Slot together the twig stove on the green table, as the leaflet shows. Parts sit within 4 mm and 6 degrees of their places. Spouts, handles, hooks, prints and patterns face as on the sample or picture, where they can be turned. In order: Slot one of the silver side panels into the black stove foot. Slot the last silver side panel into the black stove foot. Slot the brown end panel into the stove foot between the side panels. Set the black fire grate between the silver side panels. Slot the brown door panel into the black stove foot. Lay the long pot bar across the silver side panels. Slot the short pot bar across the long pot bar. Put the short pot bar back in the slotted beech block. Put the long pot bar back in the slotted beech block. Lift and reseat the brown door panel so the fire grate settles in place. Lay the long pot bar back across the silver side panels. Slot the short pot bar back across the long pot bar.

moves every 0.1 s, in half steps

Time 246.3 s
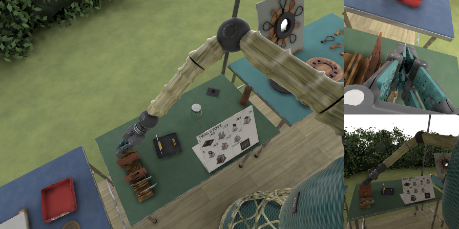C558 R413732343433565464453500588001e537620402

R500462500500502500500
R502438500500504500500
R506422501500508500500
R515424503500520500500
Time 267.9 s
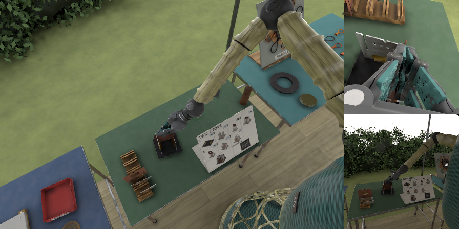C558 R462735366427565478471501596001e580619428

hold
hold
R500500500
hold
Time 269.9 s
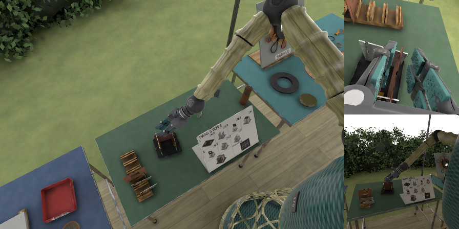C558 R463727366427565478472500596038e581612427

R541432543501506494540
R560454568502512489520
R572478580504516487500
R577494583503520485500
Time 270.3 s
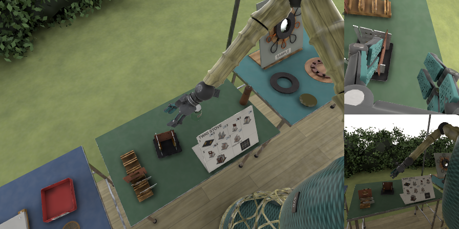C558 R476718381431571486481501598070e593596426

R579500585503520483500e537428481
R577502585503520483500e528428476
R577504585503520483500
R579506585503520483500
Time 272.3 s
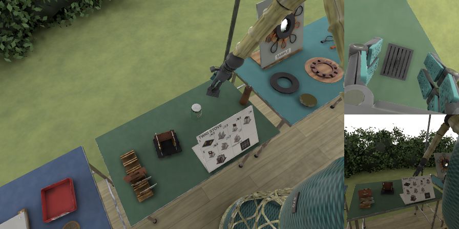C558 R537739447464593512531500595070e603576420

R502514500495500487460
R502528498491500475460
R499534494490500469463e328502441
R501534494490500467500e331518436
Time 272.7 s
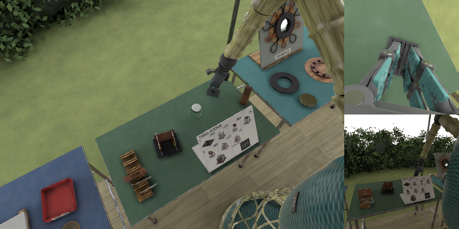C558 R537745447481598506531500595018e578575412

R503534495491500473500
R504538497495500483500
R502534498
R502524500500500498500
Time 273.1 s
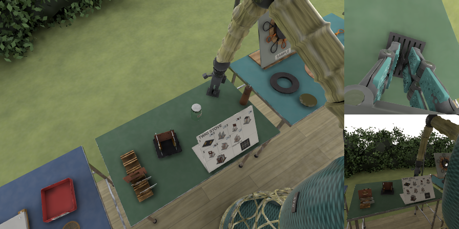C558 R538752446492600502531500595018e559582405

R502512500
hold
hold
R500498498500500500482
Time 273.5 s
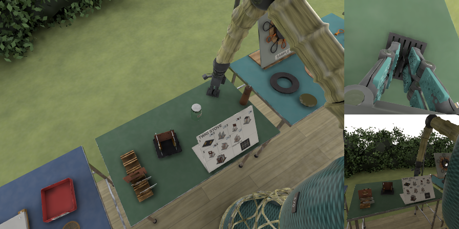C558 R538753446492600502531500595018e558583406

hold
hold
hold
hold
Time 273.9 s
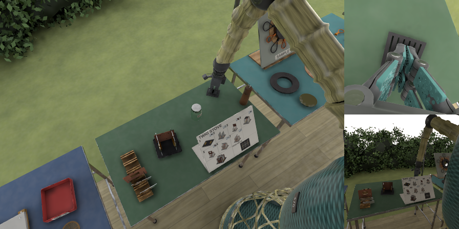C558 R538753446492600502531500595001e558583406

hold
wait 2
R500482500
R500460498
R497434494
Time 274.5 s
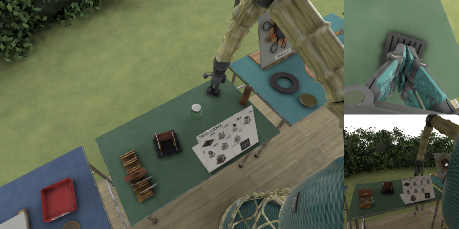C558 R538750446492600502531500595001e559580404

R494416489500496502500
R479404477501490504500
R471406463501486506500
R455420445503484507500
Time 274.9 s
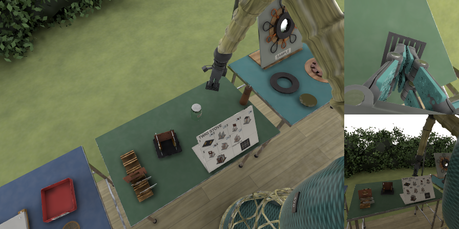C558 R534731442489599503526500597001e562564395

R444438429502484510500
R436458419502484510500e511460471
R431476415500482510500e506474478
R431488413500482510500e499486484
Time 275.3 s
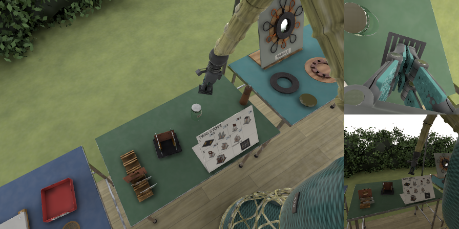C558 R521721425482598503513500599001e563555388

R428492412500484510500e496492489
R430494411500484510500e495496493
R430494409500482510500e493500495
R430496411500482510500e491502496
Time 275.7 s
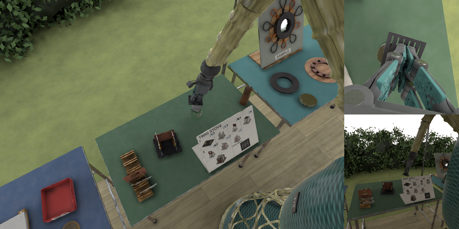C558 R506720407475597500501500600001e561553385

R430496411498482511500e487506494
R430496411498484511500e485508495
R430494411498484511500
R430494411498482511500
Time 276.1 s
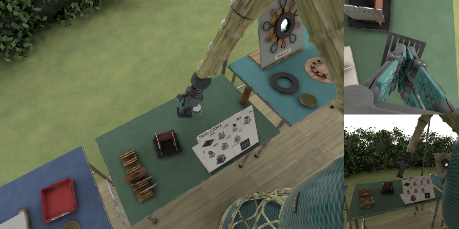C558 R491719388468595496488500599001e557554382

R430494411498482511500
R431496413498484511500
R431500413498484511500
R433506417498488509500
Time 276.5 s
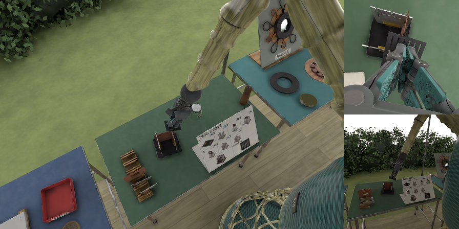C558 R476719369463592491476500597001e550558379

R441514426497492505500
R462524452
R486530480498498502500
R500522498
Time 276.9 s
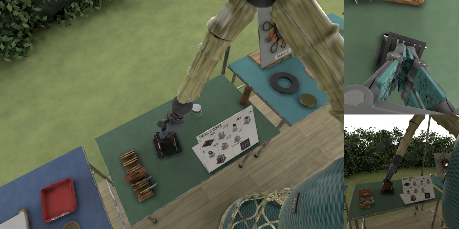C558 R468723358461591489472500596001e542563377

hold
hold
hold
hold
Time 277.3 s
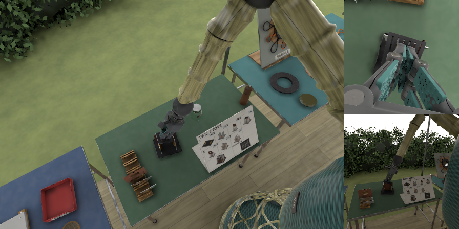C558 R468724358461591488472500596001e543565379

R500504500
R500508498
R500510498
R500512500
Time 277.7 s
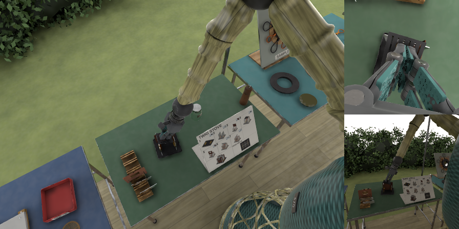C558 R468726358461591488472500596001e542566379

R502512500502500502500
R502510500
R502508500
R502510500
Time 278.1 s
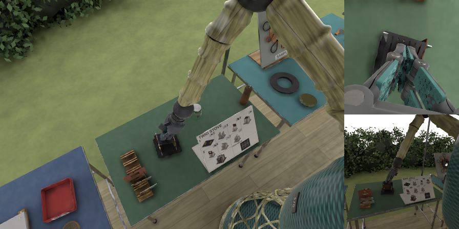C558 R468729358460591489472499596001e541568381

R502510502
R502510502
R502510502
R502510500
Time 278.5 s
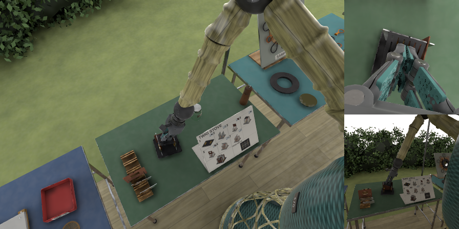C558 R468731358460591489472499596001e541571382

R500510500
R500510500
R500510500
R502508500
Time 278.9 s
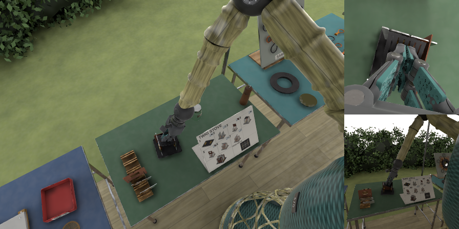C558 R468733358460591489472499596001e540573384

hold
hold
hold
R498504498502500489500
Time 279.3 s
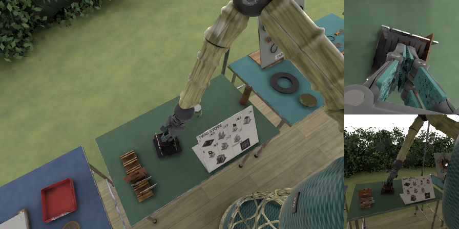C558 R469734358460591489472499596001e540574384

R494512499506500478500
R491514498507500474500
R491512496510500476500
R496512501508500478500
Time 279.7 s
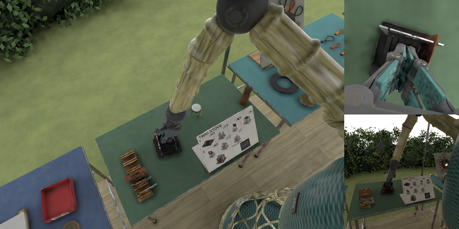C558 R467737358475597493472500596001e525569359

R496516501506500478500
R496516499506500478500e447520394
R495516497506500480500
R498518498506500489500
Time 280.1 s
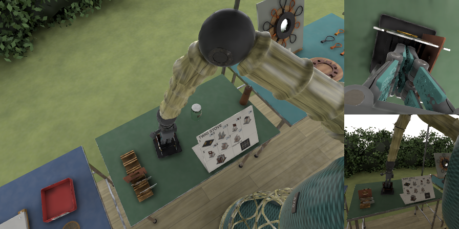C558 R466740358491600497472500596001e514573337

R500520500
R500520502500500500500
R500520502
hold
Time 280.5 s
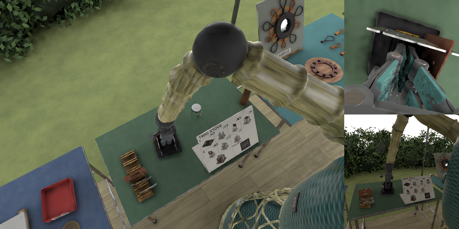C558 R466745359492600498472500596001e511577335

hold
hold
R500502500500500500510
R500502500500500500508
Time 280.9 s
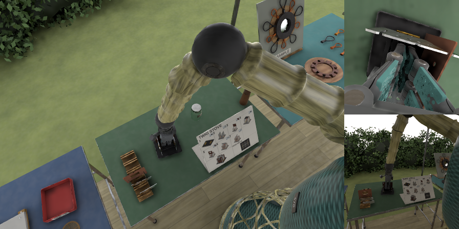C558 R466745359492600498472500596004e511577335

hold
hold
hold
hold
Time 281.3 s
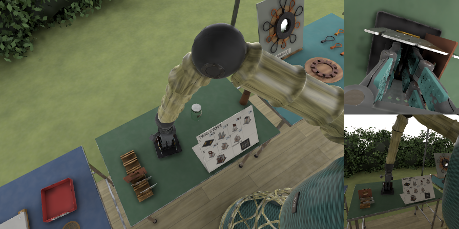C558 R466745359492600498472500596014e511578335

R500468498
R500436498500500500540
R500408500500500500540
R497400494500500502540
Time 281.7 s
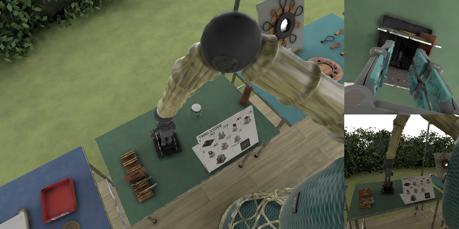C558 R466731358492600498472499596048e515569331

R479416474496496511535
R458440449492492522500
R447466437489490529500
R442482432488490533500
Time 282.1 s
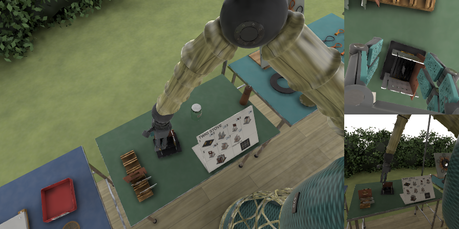C558 R457720348476597492467499594070e524558336

R441492428488490533500
R441496428486490533500
R441496428484490534500
R442498430484490534500
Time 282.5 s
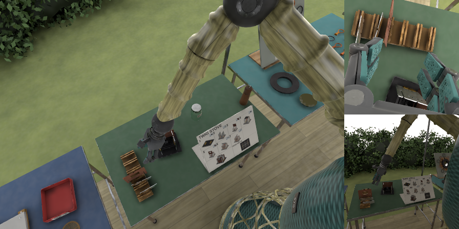C558 R445719332456587481460500591070e530564361

R442498430484490534500
R442498432484490534500e520620628
R450498440487492527500
R460500453491496516500
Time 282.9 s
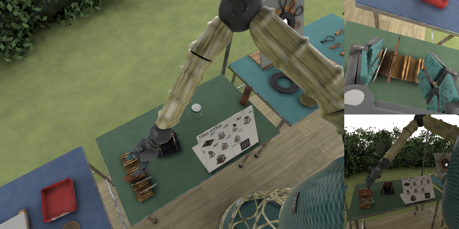C558 R434719318441575470454500589070e532584383

R476498470495498507500
hold
hold
R502502502498500502500
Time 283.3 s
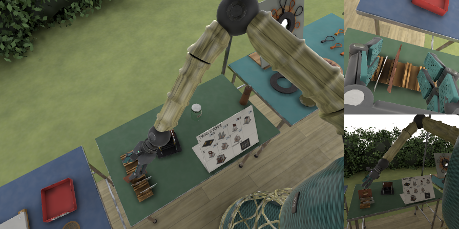C558 R432718316440573469454500589070e532588385

hold
hold
hold
hold
R495526495500500498460
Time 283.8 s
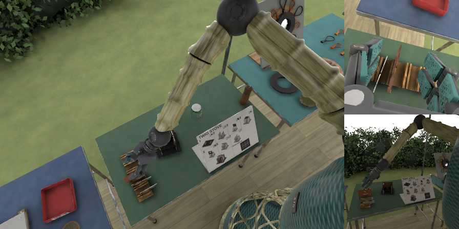C558 R432718316439573468454500589070e532590386

R490550492500498498460
R488556492500498500460
R491546496500500500476
R495534495
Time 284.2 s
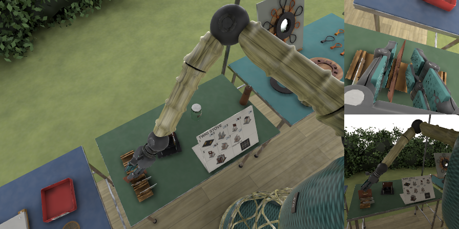C558 R430729314440574468453500588019e528599386

R495522495
R498512498
hold
hold
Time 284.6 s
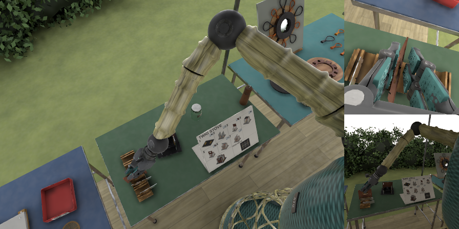C558 R429732314440573468453500588018e527603386

R500500498500500500482
hold
hold
hold
